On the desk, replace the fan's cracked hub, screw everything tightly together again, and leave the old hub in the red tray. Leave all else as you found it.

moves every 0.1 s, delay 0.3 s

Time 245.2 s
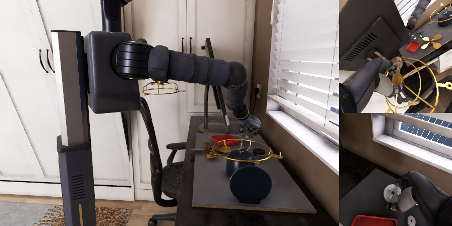C514 R596597540500592540600500500036t515511624i515580625m506545563r490543556l478542551e544514447 L483533588500600500400500508033t515476624i523429626m507428625r490457556l478458551e375502602

R480469454e503480465
R480468454e499480464
R479468454499499501500e496480464
R479469454e493481463
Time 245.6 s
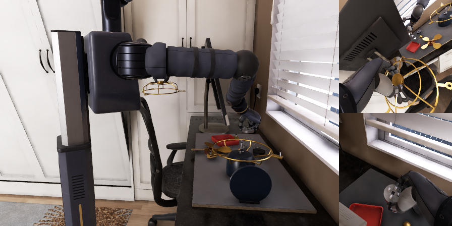C514 R589585524500591541600499500036t515511624i515580625m506545563r490543556l478542551e546503426 L483533587500600500400500508033t515476624i523429626m507428625r490457556l478458551e375502602

R479474452e491487464
R478480449e487491461
R477488446e484497460
R476495445e481503460
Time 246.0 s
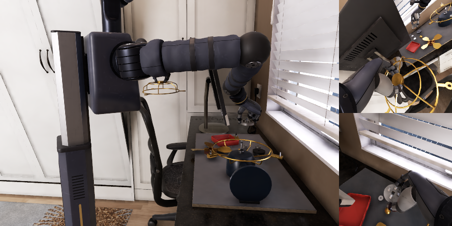C514 R581570505500591541600499501036t515511624i515580625m506545563r490543556l478542551e542494404 L483533587500600500400500508033t515476624i523429626m507428625r490457556l478458551e375502602

R476499444500499501500e476506459
R476502445e472515460
R477504450e472518466
R480506455e475512475
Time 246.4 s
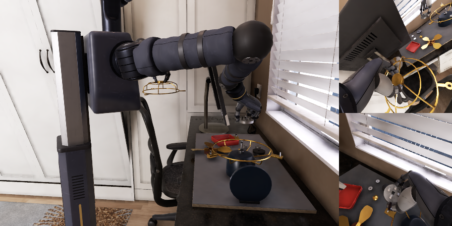C514 R573565485500591541600500501036t515511625i515580625m506545563r490543556l478542551e534494386 L483533587500600500400500508033t515476624i523429626m507428625r490457556l478458551e375502602

R484508464
R487509473
R490509481
R494506488t500519498
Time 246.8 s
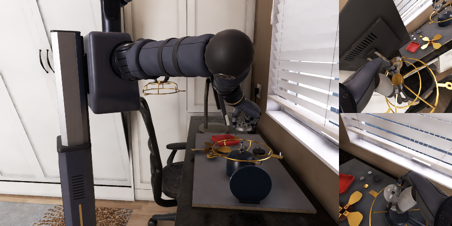C514 R565566463499591541600500502036t515511625i515580625m506545563r490543556l478542551e515502364 L483533587500600500400500508033t515476624i523429626m507428625r490457556l478458551e375502602

hold
R497502497
hold
R498501499
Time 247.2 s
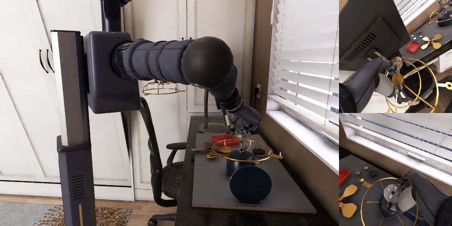C514 R561569455499591541600500502036t515511625i515580625m506545563r490543556l478542551e505505357 L483533587500600500400500508033t515476624i523429626m507428625r490457556l478458551e375502602

hold
hold
hold
hold
hold
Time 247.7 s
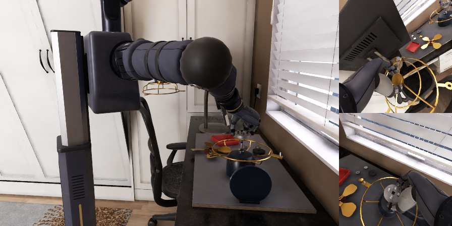C514 R561569454499591541600500502036t514511624i515580625m506545563r490543556l478542551e505505357 L483533587500600500400500508033t515476624i523429626m507428625r490457556l478458551e375502602

R497505497
R497509496
R497510497
R497509498
R497507498
R498505498
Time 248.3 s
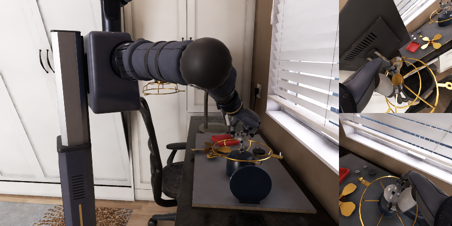C514 R561572454499591541600500502036t514511624i515580625m506545563r490543556l478542551e505505357 L483533587500600500400500508033t515476624i523429626m507428625r490457556l478458551e375502602

R498504498t502519498
R498504498
R498504499
hold
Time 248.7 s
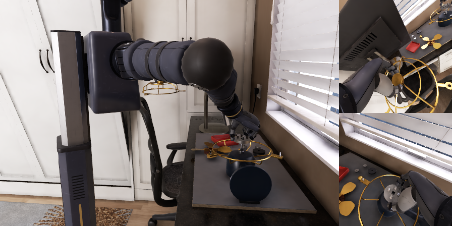C514 R561574454499591541600500502036t514511624i515580625m506545563r490543556l478542551e506506357 L483533587500600500400500508033t515476624i523429626m507428625r490457556l478458551e375502602

hold
hold
hold
R497501498
R497502497
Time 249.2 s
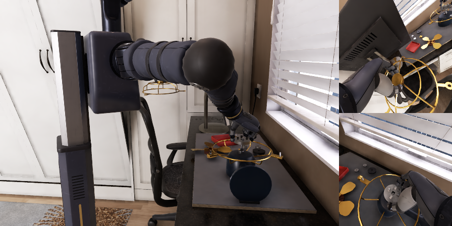C514 R561575454499591541600500502036t514511624i515580625m506545563r490543556l478542551e506506357 L483533587500600500400500508033t515476624i523429626m507428625r490457556l478458551e375502602

hold
R497502498
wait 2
R498504498
R497508498
R497513498
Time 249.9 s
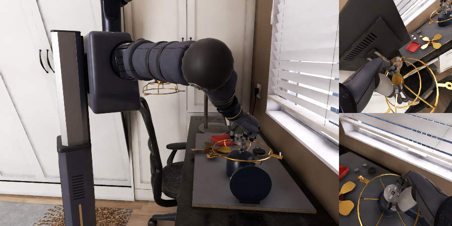C514 R561575453499591541600500502036t514511624i515580625m506545563r490543556l478542551e506506357 L483533587500600500400500508033t515476624i523429626m507428625r490457556l478458551e375502602

R497515498
R497512498
R498508498
R498505498500499500500
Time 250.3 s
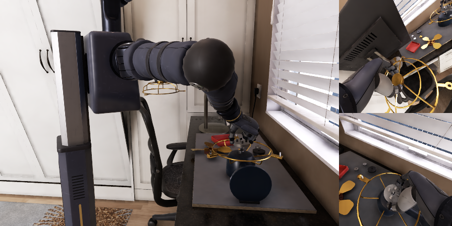C514 R560578453499591541600500502036t515511625i515580625m506545563r490543556l478542551e507506358 L483533587500600500400500508033t515476624i523429626m507428625r490457556l478458551e375502602

R497504498500497500500
Re517501512
R498503498499501500500
R498503498499503500500
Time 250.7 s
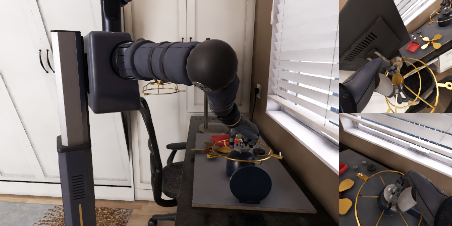C514 R560581453499591541600500502036t515511625i515580625m506545563r490543556l478542551e508506358 L483533587500600500400500508033t515476624i523429626m507428625r490457556l478458551e375502602

R498502498500504500500
R497503498500504500500
hold
R497503498500499500500
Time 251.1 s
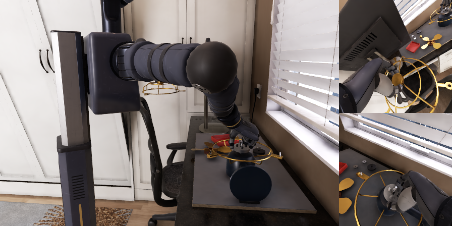C514 R560582453499591540600500502036t516511625i515580625m506545563r490543556l478542551e508507359 L483533587500600500400500508033t515476624i523429626m507428625r490457556l478458551e375503602

R498503498500497500500
hold
hold
R497504498
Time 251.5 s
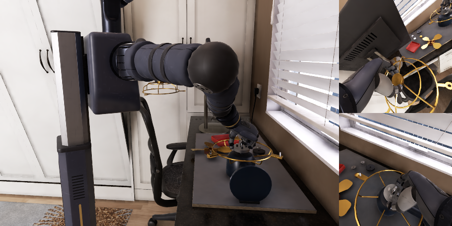C514 R560582453500591541600500499036t516511625i515580625m506545563r490543556l478542551e509507359 L483533587500600500400500508033t515476624i523429626m507428625r490457556l478458551e375503602

R497507497
hold
hold
hold
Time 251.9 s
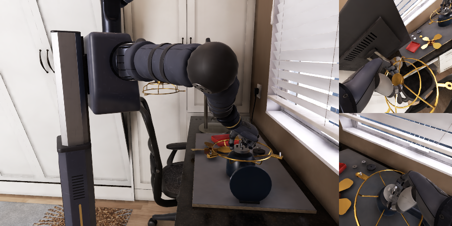C514 R560582453500591541600500501036t516511625i515580625m506545563r490543556l478542551e508507359 L483533587500600500400500508033t515476624i523429626m507428625r490457556l478458551e375503602

R497504498t499509499i501491499
Rt500499500i500499500
Rt500498500i500501500
Rt500497500i500502500
Rt500496500i500503500
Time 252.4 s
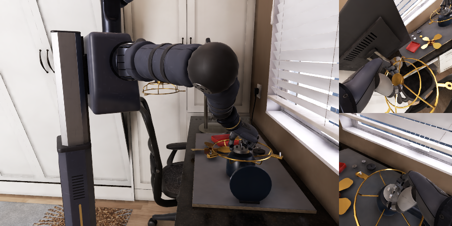C514 R560583453500591541600500501037t516511625i515581625m506545563r490543556l478542551e509507359 L483533587500600500400500508033t515476624i523429626m507428625r490457556l478458551e375503602

Rt500493500i500508500m500499503r500499502l500499501
Rt499495500m500499506r501497503l501497503
Rm500500507r500498506l501498505
Ri500501500m500500506r500499504
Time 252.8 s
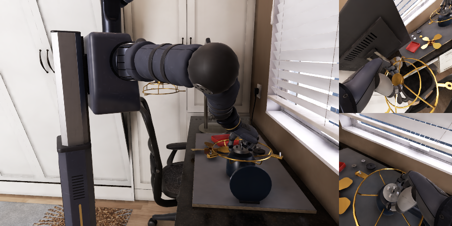C514 R560584453500591541600500501044t516506625i515586626m506544563r490542556l478541551e509507359 L483533587500600500400500508033t515476624i523429626m507428625r490457556l478458551e375503602

Rm500500505r500500503l500500502
Rm500500504r500500502l500500504
Rr500500502l500501503
R498499498r500500502l501500502
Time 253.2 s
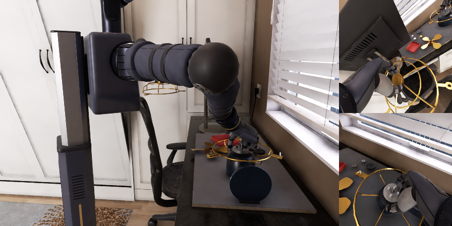C514 R560584453500591541600500501049t515503625i515590625m506544572r490540562l478539556e509507359 L483533587500600500400500508033t515476624i523429626m507428625r490457556l478458551e375503602

R498496498r500500502l501500501
R498491499r500500502
R497484499
R497481499r500500501
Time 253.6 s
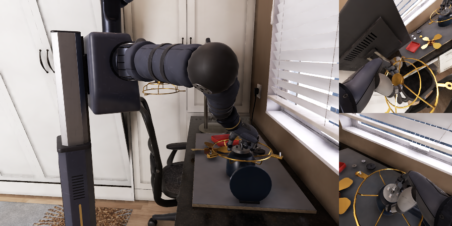C514 R560583453500591541600500501049t515503625i515590625m506544574r490540564l479539559e508507359 L483533587500600500400500508033t515476624i523429626m507428625r490457556l478458551e375503602

R498482498
R498486498
R499491499
R498496499
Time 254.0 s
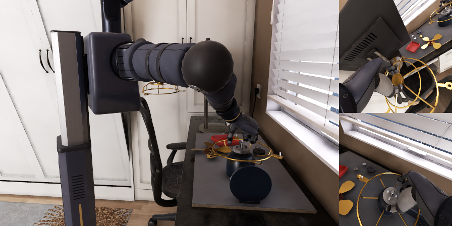C514 R560576453500591541600500501049t515503625i515590625m506544574r490540566l479539559e506507357 L483533587500600500400500508033t515476624i523429626m507428625r490457556l478458551e375503602

hold
hold
hold
R497501503499500500500t500508500i500492500
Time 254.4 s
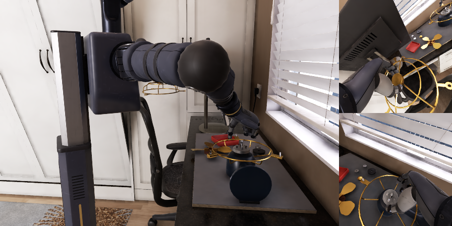C514 R560572453500591541600500501049t515503625i515590625m506544574r490540566l479539559e504507356 L483533587500600500400500508033t515476624i523429626m507428625r490457556l478458551e375503602

R495500510497500500500t500511500i500488500
R491499522494500500500t500511500i500489500
R489497532492500500500t500510500i500488500
R486496542490501500500t500509500i500488500
R484497550488501500500t500509500i500494500
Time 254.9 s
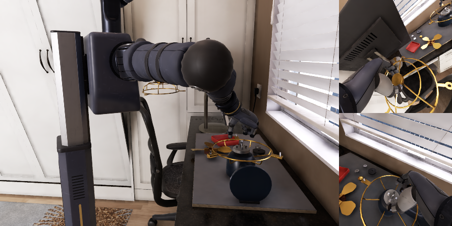C514 R559571455500592539600500501039t515509625i515583626m506544574r490540566l479539559e507506358 L483533587500600500400500508033t515476624i523429626m507428625r490457556l478458551e375503602

R482503553487501500500t500501500
R482510553487500500500t500504499i500493499r500500499e550495596
R483520549488500500500t500502500i500498500r500500501e536501591
R485529545489500500500t500505499i500496499r500501500e523512584 Le525499513
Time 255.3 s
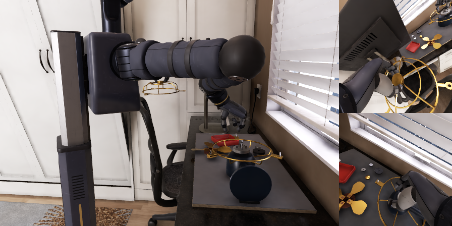C514 R555570472500597526600500500021t515521625i515570626m506544574r490540566l479539559e530502379 L483533587500600501400500508033t515476624i523429626m507428625r490457556l478458551e375503602

R485536542490500501500t500511498i501491498m500500498r500501498l500500498e512521577 Le526503514
R485538539490500500500t500501500i500501500m500500501r499500500l500500501e504525569
R487535536492501500500m500500501r500499501l500500501e498523560
R488532531493501500500t500496501i499506501l500500501
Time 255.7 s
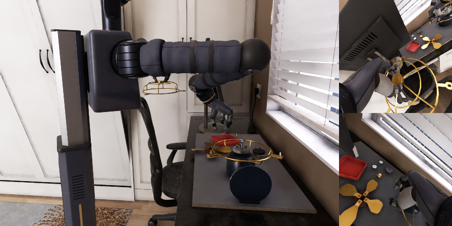C514 R548580495500600506600500499014t515525624i515566625m507544574r490541566l479539559e546505423 L482534587500600500400500508033t515476624i523429626m507428625r490457556l478458551e375503602

R490525525494500500500
R492519519495500500500
R494513512497500500500
R495508507
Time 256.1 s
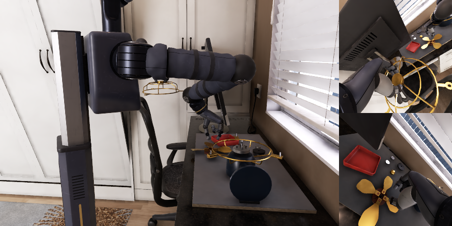C514 R543594510500600494600500497014t515526624i515567625m507544574r490540566l479539560e544514445 L483533588500600500400500508033t515476624i523429626m507428625r490457556l478458551e375503602

R497504503
R498502500
hold
R498501499499500500500
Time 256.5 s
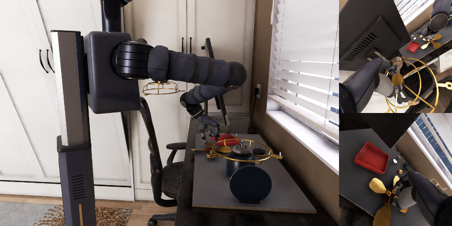C514 R541599515500599490600500497014t515526624i515567625m507544574r490540566l479539560e542517451 L483533587500600500400500508033t515476624i523429626m507428625r490457556l478458551e375503602

R498500499
hold
hold
hold
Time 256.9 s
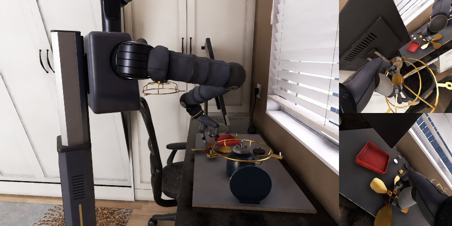C514 R542599515500599489600500497014t515526624i515567625m507544574r490540566l479539560e542517451 L483533587500600500400500508033t515476624i523429626m507428625r490457556l478458551e375503602

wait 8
R498504499500501500500
R498508499
R499513499500502500500
R499515499500503500500
R498512499e497507505
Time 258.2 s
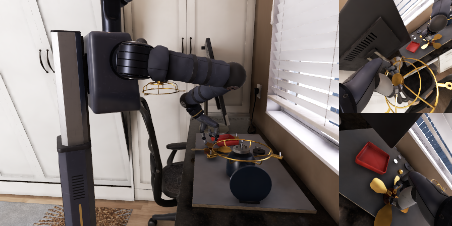C514 R542599515500599489600500497014t515526624i515567625m507544574r490540566l479539560e542517451 L483533587500600500400500508033t515476624i523429626m507428625r490457556l478458551e375503602

R498508499
hold
hold
R498501499500501500500
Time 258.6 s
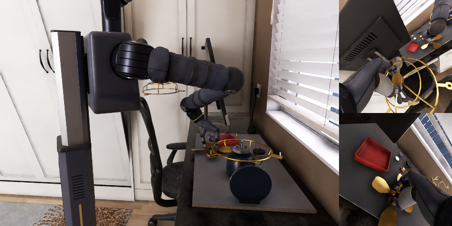C514 R542605515499599490600500494014t515526624i515567625m507544574r490540566l479539560e541521452 L483533587500600500400500508033t515476624i523429626m507428625r490457556l478458551e375502602

hold
Rt500504500i500497500
Rt500505500i500496500
Ri500496500
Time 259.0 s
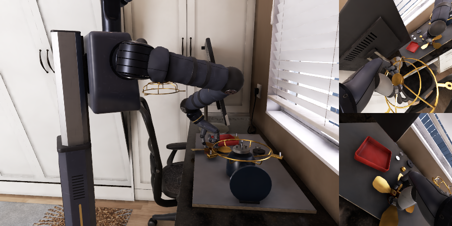C514 R542605515499599490600500493014t515526624i515567625m507544574r490540566l479539560e541521452 L483533587500600500400500508033t515476624i523429626m507428625r490457556l478458551e375502602

Rt500504500i500495500
Rt500503500i501495500
Rt500504500i501494500
Rt500504500i501495500
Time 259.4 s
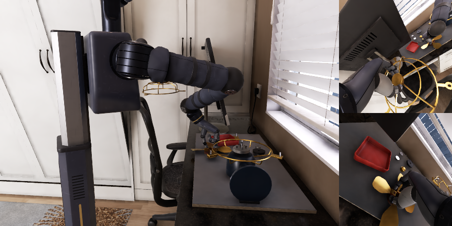C514 R542605515499599490600500493009t515530624i515565625m507544574r490540566l479539560e541521452 L483533587500600500400500508033t515476624i523429626m507428625r490457556l478458551e375502602

Rt500499500i501494500
Rt500502499i500496499
Rt500508498i501491497m500500498r500501498l500500498
Rt501514496i502488495m500500497r500500497l501500497
